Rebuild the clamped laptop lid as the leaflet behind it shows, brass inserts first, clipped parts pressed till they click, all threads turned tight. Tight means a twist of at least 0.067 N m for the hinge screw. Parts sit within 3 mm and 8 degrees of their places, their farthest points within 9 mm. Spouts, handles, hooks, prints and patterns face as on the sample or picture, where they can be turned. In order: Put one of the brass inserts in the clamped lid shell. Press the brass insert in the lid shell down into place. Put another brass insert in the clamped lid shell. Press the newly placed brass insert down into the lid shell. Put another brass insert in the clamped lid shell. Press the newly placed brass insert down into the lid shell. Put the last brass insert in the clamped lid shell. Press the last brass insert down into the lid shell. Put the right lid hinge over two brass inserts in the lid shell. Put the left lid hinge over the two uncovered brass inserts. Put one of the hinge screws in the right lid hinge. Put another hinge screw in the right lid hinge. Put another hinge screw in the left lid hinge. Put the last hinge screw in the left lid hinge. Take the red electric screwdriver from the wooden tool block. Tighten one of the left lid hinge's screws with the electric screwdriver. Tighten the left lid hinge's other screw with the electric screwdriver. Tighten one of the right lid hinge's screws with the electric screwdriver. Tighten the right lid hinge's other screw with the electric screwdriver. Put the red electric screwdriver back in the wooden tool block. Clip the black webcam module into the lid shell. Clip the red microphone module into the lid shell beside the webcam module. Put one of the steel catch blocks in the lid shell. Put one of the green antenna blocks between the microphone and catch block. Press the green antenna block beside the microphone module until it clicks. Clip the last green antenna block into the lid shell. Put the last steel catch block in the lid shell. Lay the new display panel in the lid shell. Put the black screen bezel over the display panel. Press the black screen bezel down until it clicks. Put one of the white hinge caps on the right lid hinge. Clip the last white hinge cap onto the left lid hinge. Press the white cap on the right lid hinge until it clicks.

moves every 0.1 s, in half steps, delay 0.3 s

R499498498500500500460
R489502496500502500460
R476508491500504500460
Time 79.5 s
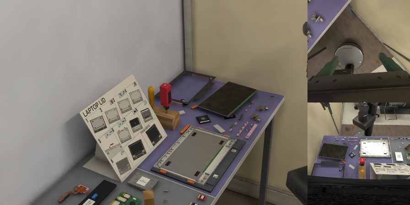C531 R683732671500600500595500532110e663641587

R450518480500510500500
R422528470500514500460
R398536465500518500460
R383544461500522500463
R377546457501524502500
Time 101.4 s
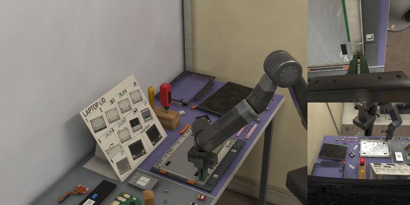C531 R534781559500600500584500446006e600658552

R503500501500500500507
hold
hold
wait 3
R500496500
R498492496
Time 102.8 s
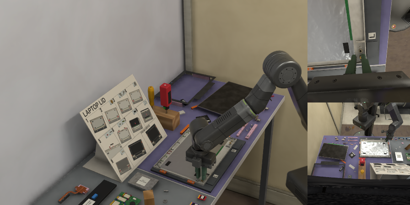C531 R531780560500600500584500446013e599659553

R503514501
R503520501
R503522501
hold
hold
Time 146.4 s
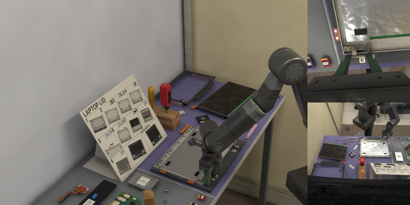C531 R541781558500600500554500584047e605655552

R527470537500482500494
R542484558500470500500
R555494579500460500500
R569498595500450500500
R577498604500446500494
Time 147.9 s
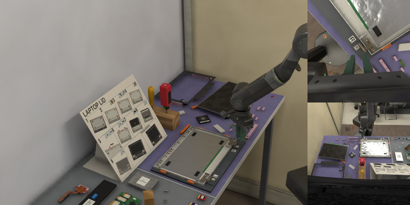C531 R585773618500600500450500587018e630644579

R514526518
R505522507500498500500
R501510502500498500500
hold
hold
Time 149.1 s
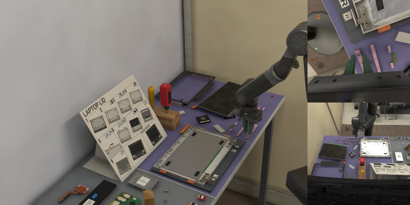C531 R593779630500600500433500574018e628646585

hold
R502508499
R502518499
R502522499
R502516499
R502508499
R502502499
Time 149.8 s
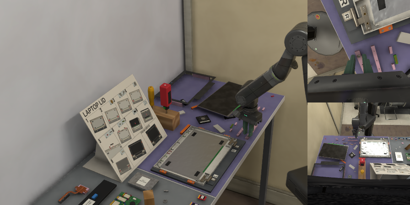C531 R593782629500600500433500574018e625648587

hold
R502500499500500500497
hold
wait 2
R502500499500500500497
hold
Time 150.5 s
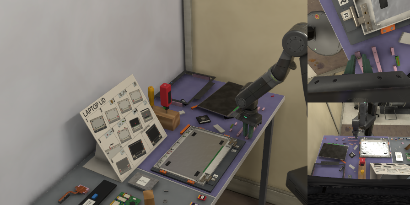C531 R593783629500600500433500574015e624648588

R502500499500500500497
hold
R502500499500500500497
hold
hold
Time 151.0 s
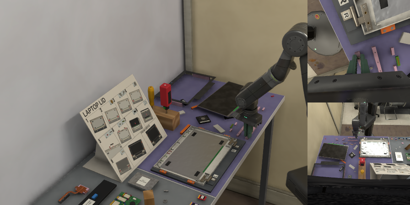C531 R593783629500600500433500574008e624648588

hold
R502482499
R499462498
R491450495501498502500
R480452489501492502500
R454470478500480500500
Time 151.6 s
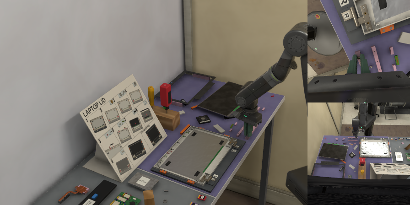C531 R593778629500600500433500574008e627647586

R429488467499472498500
R424502465500472500500
R435508469500474500500
R459518481500484500500
R483526490
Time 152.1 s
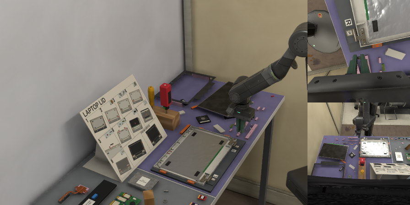C531 R579773623500600500421500561008e625646581

R497518499499498503500
R502506499
hold
hold
R502504499
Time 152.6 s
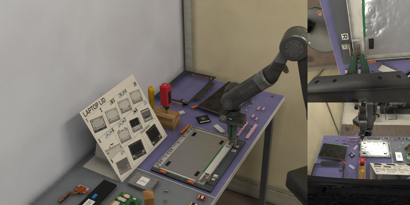C531 R573777620500600500416500554008e619649581

R502510499
R503512501
R504510500
hold
hold
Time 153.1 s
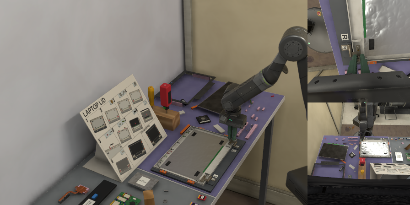C531 R573779620500600500416500554008e618649582

hold
R504498498500500500508
hold
hold
hold
R502496499
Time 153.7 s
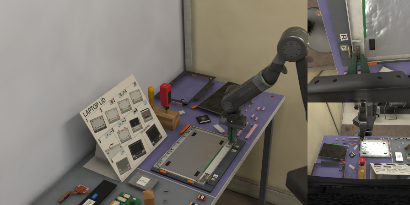C531 R573780621500600500416500554008e618650582

R502484499500502500500
R503472503500506500500
R511470511500522500500
R519472520500540500503
R526482526500552500500
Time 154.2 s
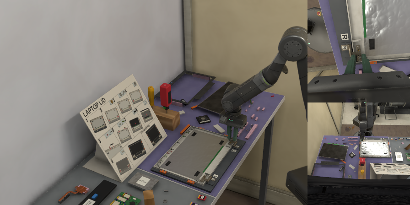C531 R574776621500600500418500558016e620648581

R528494529500560500500
R530498530500562500500
R530498530500562500500
R529498531500562500500
R529500531500560500500
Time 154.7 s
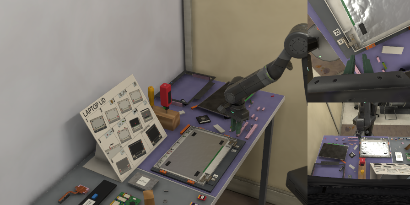C531 R580773627500600500453500588019e625647583

R528500529502560499500
R530500529502562499500
R530498530500562500500
R529500531500560500500
R525510528500556500500
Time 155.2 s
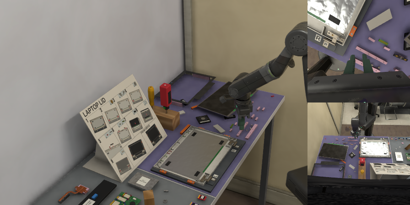C531 R588774637500600500515500599019e627647587

R523520523500550500500
R515526515500532500500
R509526505500514500500
R503516501
R502506499
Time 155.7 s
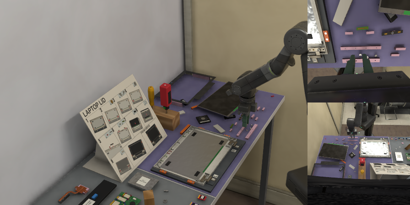C531 R594778643500600500554500584019e627649592

hold
hold
R502502499
R502508499
R502512499
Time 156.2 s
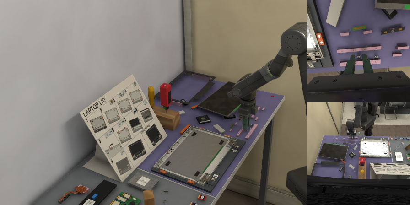C531 R594780643500600500554500584019e625649594

R502512499
R502512499
R502512499
R502508499
hold
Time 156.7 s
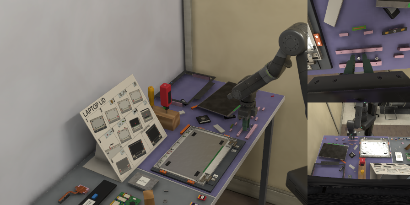C531 R594783643500600500554500584019e624651595

hold
R501498497500500500497
hold
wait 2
R502500499500500500497
hold
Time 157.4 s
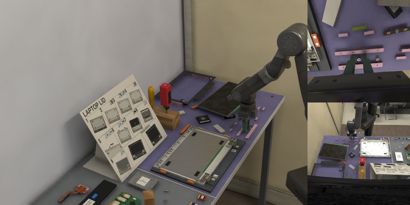C531 R594784643500600500554500584016e623651596

R502498499500500500497
hold
R502498499501500502497
hold
hold
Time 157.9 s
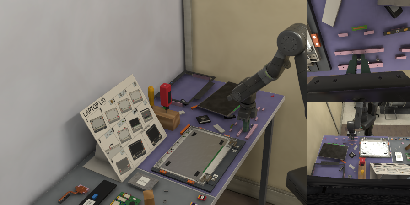C531 R594784643500600500554500584010e623651596

hold
R502486499
R502470499
R498454496500498500500
R497450493500490500500
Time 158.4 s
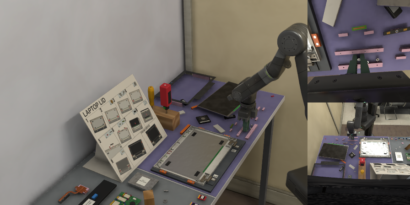C531 R594784643500600500554500584008e624651595

R488460483500474500500
R477476473500456500500
R472490464500446500500
R471498462500442500500
R471500462500440500500
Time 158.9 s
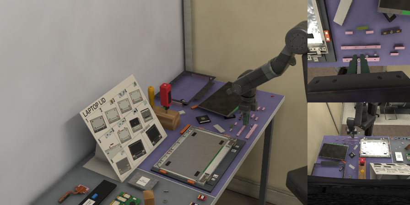C531 R592773640500600500542500591008e629647588

R471500462500440500500
R471498462500440500500
R471498462500440500500
R469498463500440500500
R469500463500440500500
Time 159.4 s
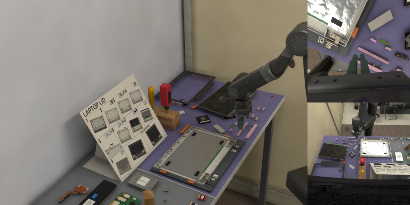C531 R583773631500600500488500599008e626646584

R471500462500440500500
R471500462498440501500
R474504465498444501500
R478510470500452500500
R486518482501470502500
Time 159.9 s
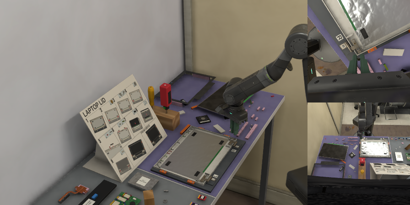C531 R575773621501600500436500577008e623647579

R494522492499486503500
R501516497
R502504499500500500500
hold
hold
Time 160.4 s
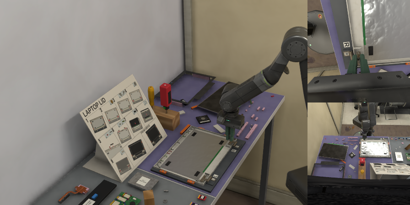C531 R570777615500600500416500554008e619648579

R503504501
R503510501
R503512501
R503510501
R502506499
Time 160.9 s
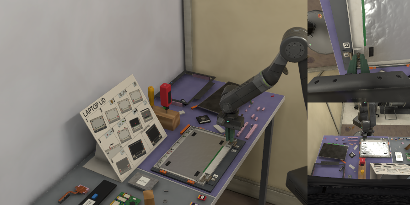C531 R570778615500600500416500554008e618649579

hold
hold
hold
R502498499500500500507
hold
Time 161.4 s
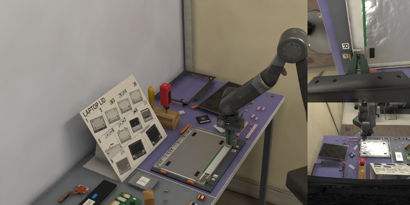C531 R570780615500600500416500555008e616650579

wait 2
R503490501
R503478503500502500500
R510470509500514500500
R521470519500530500500
R532478530500546500503
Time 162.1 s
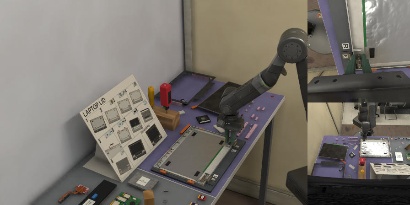C531 R570779616500600500416500555015e618649579

R538490538500556500500
R540498544500562500500
R540500544500564500500
R540498544500562500500
R542498543500562500500
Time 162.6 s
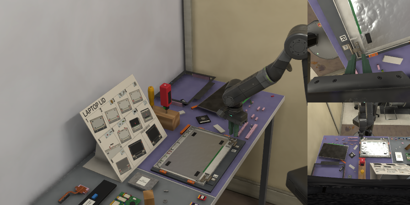C531 R577773623500600500442500582015e624647581

R542498543502564499500
R542500543502564499500
R540500542500562500500
R540500542500562500500
R539504540500558500500
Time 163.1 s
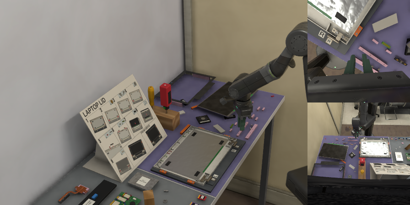C531 R588773635500600500499500600018e628647587

R535512537502552499500
R526522526502538499500
R514530512500520500500
R506524504500508500500
R502510499
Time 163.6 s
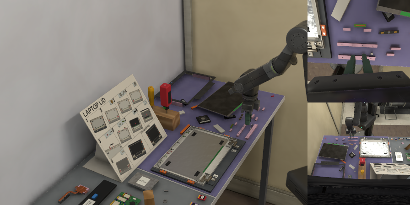C531 R598775645500600500550500587018e629648593

hold
hold
hold
R500504500
R500510500
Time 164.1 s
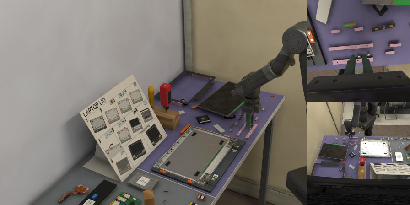C531 R599780646500600500555500584018e628649595

R500512500
R502512499
R502512499
R502512499
R502508499
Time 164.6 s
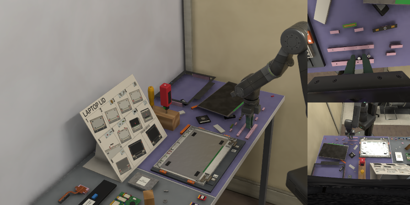C531 R598782646500600500555500584018e626650597

hold
hold
R502498499500500500497
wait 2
R501498497500500500497
hold
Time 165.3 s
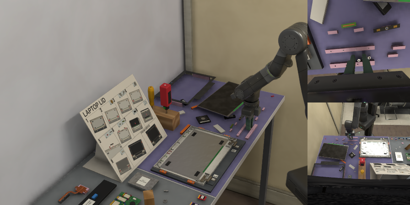C531 R598784647500600500555500584014e625651598

R502500499500500500497
hold
R502500499501500502497
hold
R502500499500500500500
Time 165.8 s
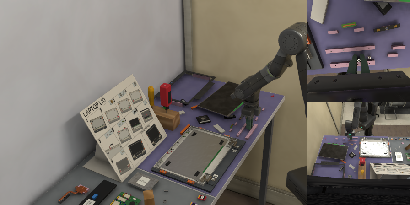C531 R598784646500600500555500584008e625651598

hold
hold
R502486499
R501470497
R498454496500498500500
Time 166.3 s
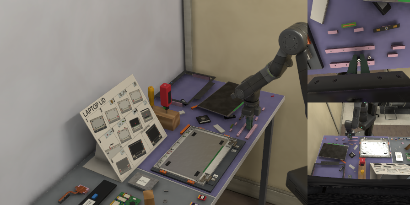C531 R599784647500600500555500584007e625651598

R494448492500496500500
R485460476500488500500
R470478456500478500500
R454490433500466500500
R440496415500456500500
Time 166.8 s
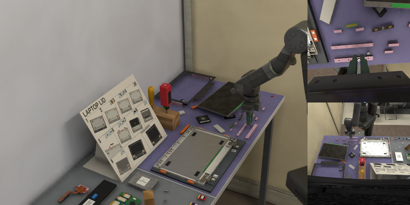C531 R597774645500600500552500585007e630647591

R430500404500450500500
R426500399500448500500
R425498395498446501500
R425498395498444501500
R423500396499444503500
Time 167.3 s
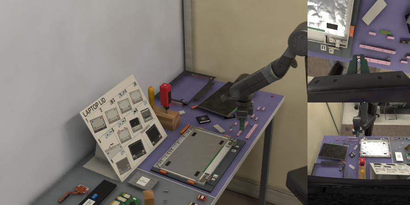C531 R582773625501600501518499598007e626646580

R425500395499446503500
R425500395498446501500
R423500396498446501500
R422500394498446501500
R425500395498446501500
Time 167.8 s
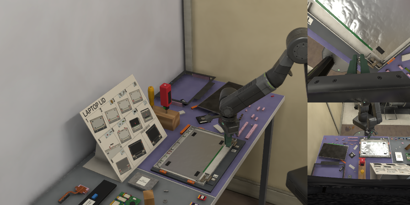C531 R561773596500600501467499595007e618647568

R430498404498448501500
R437500414498454501500
R449506433498464501500
R465510454500476500500
R483516475501486502500
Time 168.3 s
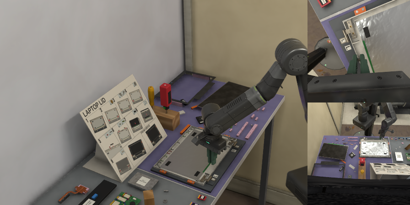C531 R541773569501600500426500568007e608652556

R493522490
R499516498498498501500
hold
hold
hold
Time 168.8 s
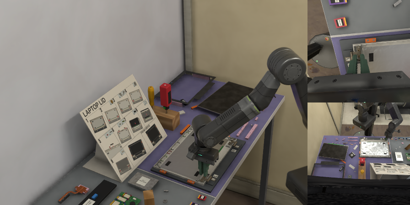C531 R534777560500600501416500555007e603656553

hold
hold
R502498504
hold
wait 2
R502506499
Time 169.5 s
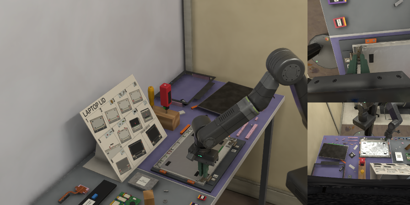C531 R534777560500600500416500554007e603656553

R502512499
R500512500
R501510502
hold
hold
hold
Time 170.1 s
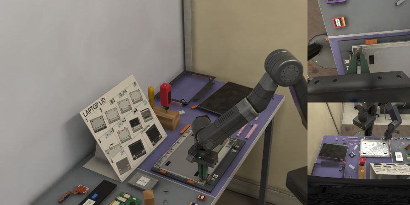C531 R534779560500600500416500554007e601657553

hold
R503496501
R503492501
hold
hold
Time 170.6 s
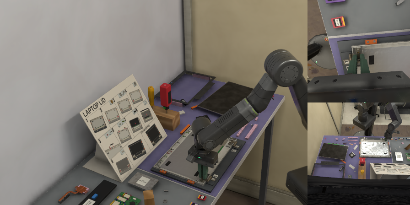C531 R534779560500600500416500554007e601657553

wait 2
R502500499
R502504499
R503506501
R503504501
hold
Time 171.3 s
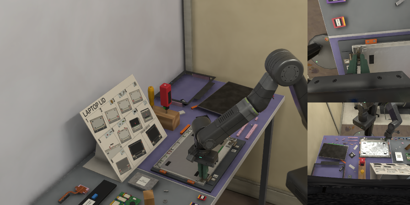C531 R534779560500600500416500554007e601657553

hold
R503500501500500500507
hold
hold
hold
R503496501
